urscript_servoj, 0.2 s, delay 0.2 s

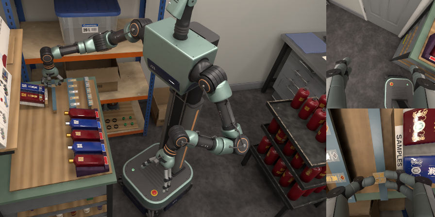R joints 12 50 60 49 -83 7, 418 -620 61, -2 1 -100, 87 -49 -2, 18, tips 0 -19 129, 12 15 131, -12 16 131. L joints -10 41 137 32 -92 119, 421 309 212, 43 0 -90, 0 -100 0, 126, tips 0 75 145, 12 -74 147, -12 -74 147. Torso joints 785. Base. Camera 961 738 1331, -54 -45 -71, -73 67 13
servoj([0.2094, 0.8681, 1.0505, 0.8572, -1.4545, 0.1181]) # right
rq_move(220) # right
set_thumb([0.000, -0.019, 0.129]) # right
set_index([0.012, 0.015, 0.131]) # right
set_middle([-0.012, 0.016, 0.131]) # right
servoj([-0.1816, 0.7129, 2.3886, 0.5574, -1.6126, 2.0718]) # left
rq_move(0) # left
set_thumb([0.000, 0.075, 0.145]) # left
set_index([0.012, -0.074, 0.147]) # left
set_middle([-0.012, -0.074, 0.147]) # left
set_torso([0.785])
set_base([0.000, 0.000, 0.0000])

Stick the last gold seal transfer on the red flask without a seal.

servoj([0.1852, 0.8816, 1.0967, 0.8750, -1.4629, 0.1484]) # right
rq_move(224) # right
set_thumb([0.000, -0.019, 0.128]) # right
set_index([0.012, 0.013, 0.130]) # right
set_middle([-0.012, 0.015, 0.130]) # right
servoj([-0.1824, 0.7146, 2.3888, 0.5584, -1.6113, 2.0733]) # left
set_base([0.000, 0.000, 0.0001])
